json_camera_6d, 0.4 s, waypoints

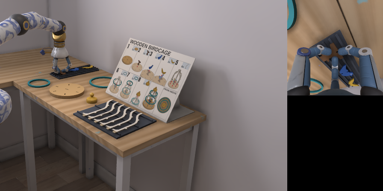R -467 -131 1963, -7 92 39, 29 -35 89, 19, tips 0 -19 133, 15 8 133, -14 8 133. Base. Camera 1478, 6 -92 -38
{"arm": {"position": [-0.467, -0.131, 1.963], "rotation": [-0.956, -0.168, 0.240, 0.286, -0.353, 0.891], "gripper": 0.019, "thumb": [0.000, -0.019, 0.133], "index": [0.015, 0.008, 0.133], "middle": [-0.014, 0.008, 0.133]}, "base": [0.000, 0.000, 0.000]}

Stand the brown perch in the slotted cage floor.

{"arm": {"position": [-0.467, -0.133, 1.962], "rotation": [-0.956, -0.168, 0.240, 0.285, -0.352, 0.891], "gripper": 0.003, "thumb": [0.000, -0.018, 0.131], "index": [0.011, 0.007, 0.131], "middle": [-0.011, 0.006, 0.131]}, "base": [0.000, 0.000, 0.000]}
